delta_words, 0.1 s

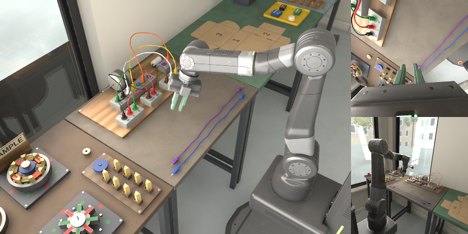R -20 846 901, -32 94 -15, 95 32 0, 19. Base. Camera 1839, -2 71 71, 100 3 0

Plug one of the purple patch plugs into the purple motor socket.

R right 6 down 4 near 28 tipnear 8 cw 6 tipright 1 B500500500
